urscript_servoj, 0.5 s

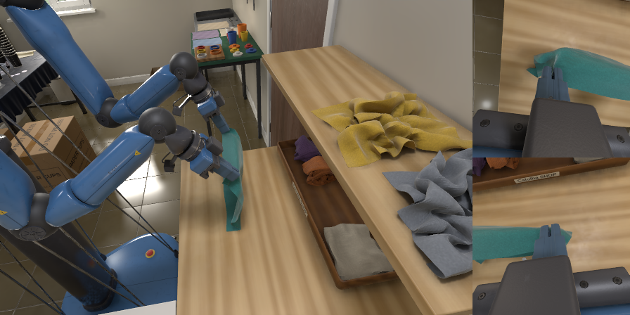R joints -15 -1 122 -9 -82 11, 534 -128 216, 63 2 -77, 3 -100 0, 2. L joints -19 11 113 -7 -103 15, 535 87 215, 38 -1 -93, -2 -100 0, 2. Torso joints 737. Base. Camera 511 -599 668, 6 76 -65, 99 -14 -8
servoj([-0.2627, -0.0147, 2.1225, -0.1506, -1.4364, 0.1983]) # right
rq_move(249) # right
servoj([-0.3273, 0.2002, 1.9693, -0.1151, -1.7966, 0.2574]) # left
rq_move(250) # left
set_torso([0.737])
set_base([0.000, 0.000, 0.0000])

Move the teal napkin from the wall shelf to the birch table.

servoj([-0.2246, 0.0981, 1.8332, -0.1372, -1.2736, 0.2054]) # right
rq_move(243) # right
servoj([-0.2824, 0.3275, 1.6309, -0.0914, -1.6411, 0.2583]) # left
rq_move(255) # left
